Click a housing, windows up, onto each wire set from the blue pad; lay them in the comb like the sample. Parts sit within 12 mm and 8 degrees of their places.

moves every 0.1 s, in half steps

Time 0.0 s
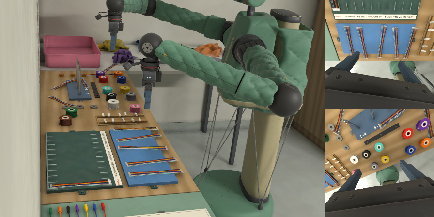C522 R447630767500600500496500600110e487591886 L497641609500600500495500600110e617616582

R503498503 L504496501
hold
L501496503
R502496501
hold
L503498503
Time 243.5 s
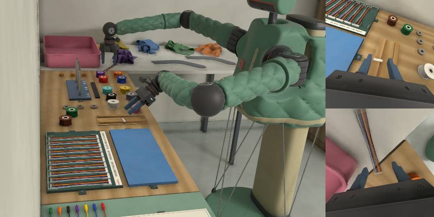C522 R430684870500600500596500470067e552608903 L475678674429564472463500593044e550619571

hold
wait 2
R502494497
R501494494 L503498495
hold
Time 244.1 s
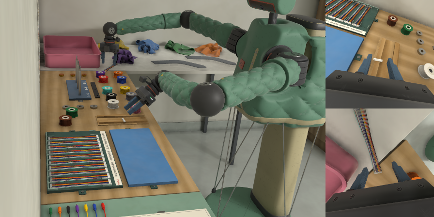C522 R430683870500600500596500470067e552607903 L475678674429564472463500593044e550619571

hold
hold
R503514499 L495516497
R503532499500498500500 L487534494
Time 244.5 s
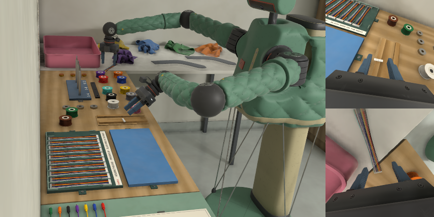C522 R430684870500600500596500470067e552608903 L474680674429564472463500593044e550619571

R501536498 L485540493
R501528498 L489532495
R503520499 L495524497e493512507
R503516499 L498518499
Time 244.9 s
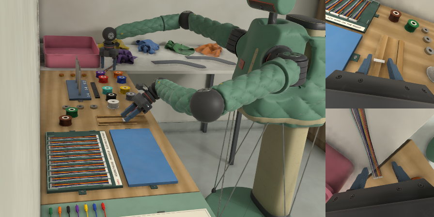C522 R430691870500600500596500471067e550609902 L471687673429564472463500593044e550624572

R503508499 L500508500
L501502498
hold
R503496499500500500460 L502498497500500500460
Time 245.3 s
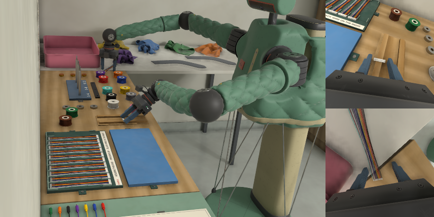C522 R430693870500600500596500471067e550609902 L471689673429564472463500593044e550624572

R503496499500500500460 L503498499500500500460
R501496498500500500460 L503498499500500500460
R501496498500500500460 L503498499500500500490
R503496499500500500466 L501498498500500500490
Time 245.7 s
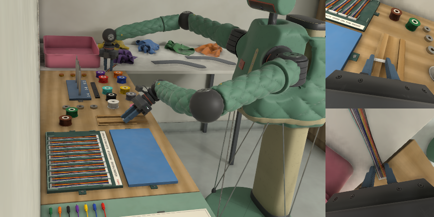C522 R430693870500600500596500471027e550609902 L471689673429564471463500593032e550624572

L501498498500500500490
hold
hold
R508466495
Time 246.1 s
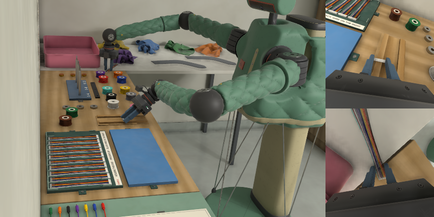C522 R430693870500600500596500471026e550609902 L471689673429564471463500593032e550624572

R513432494
R519398493e511484505
R523382493
R524376491
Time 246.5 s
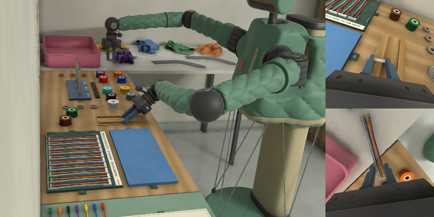C522 R433675869500600500596500471026e555607904 L471689673429564471463500593032e550624572

R524382484500498500500
R525398456500490500500
R527420423501480498500
R525450388501470498500
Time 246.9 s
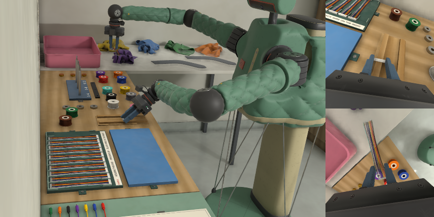C522 R439654858500600501598500481026e557606905 L471689672429564471463500593032e550624572

R521480372498466499500e454478476
R522496363498464499500e451472472
R522498363498462499500
R520496364500462500500
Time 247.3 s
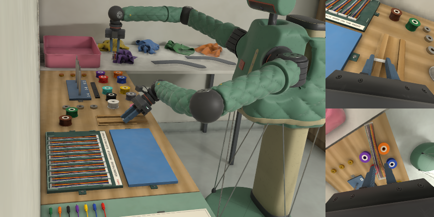C522 R443653830500600500600500507026e549601901 L471689672429564471463500593032e550624572

R519496366500464500500
R521498363500464500500
R521498360498462499500e427470448
R519498363498462499500e428468446
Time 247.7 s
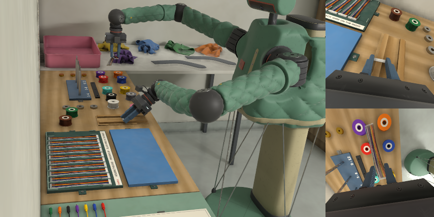C522 R446653802501600501594499533026e537597893 L471689673429564471463500593032e550624572

R520498362497462501500e422468435
R520498364499464502500
R521496363500464500500
R521496363500464500500e418480416
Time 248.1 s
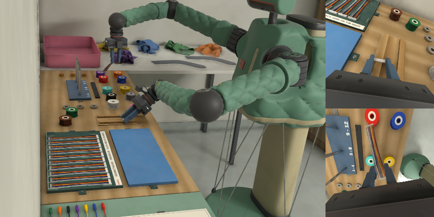C522 R449653778500600501585500553026e523591881 L471689673429564471463500593032e550624572

R521498363498462499500e419478410 L503494499
R519496366497464501500e425480409 L503478499
R520496364500462500500e423484400 L503458499
R521496363500462500500e424486394 L506446494
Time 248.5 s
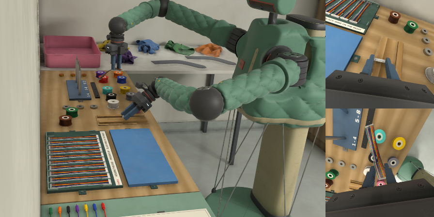C522 R454654747500600501565499576026e508586863 L471684672429564471463500593032e550622572

R520498364500464500500e430490393 L511448490
R521498363499464502500e434490386 L517452484500502500500
R520498364499462502500e439492382 L521458478
R519498366498462499500e443500380 L526462474500504500500
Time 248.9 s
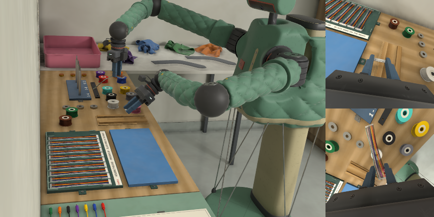C522 R457654719500600501542499591026e496582841 L474675669429564472464500593032e553616568

R519498366498464499500e448502379 L527464472
R520498364500464500500 L527464472500504500500
R521496363499462502500 L530464471500504500500
R520498364499464502500 L530466471500504500500
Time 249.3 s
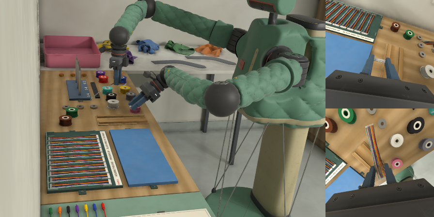C522 R461654691500600501517499598026e487582817 L480668663428564474467500594032e560612562

R521498363499464502500e470512366 L528466470500504500500
R519498366499464502500e478506364 L526466474500504500500
R520498364500462500500 L529464473500504500500
R520498369500462500500 L530466474500504500500e542480470
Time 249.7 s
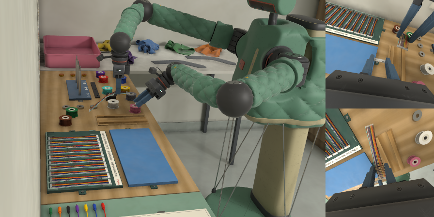C522 R465654663500600501491499600026e483582790 L485662657427564477470500595032e569609555

R519498378497466501500 L526466474500504500500
R514496401497472501500 L520464472500504500500
R511498434497480501500 L510466473500504500500
R505498465 L491470473500504500500
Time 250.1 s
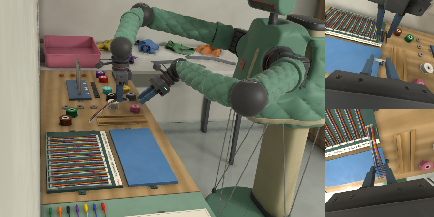C522 R468654645500600501474499597026e482585770 L489656651426564479472500596032e578605549

L471480478
R501496503500500500500 L461490483
L458494488e492500505
L475496494499500502500
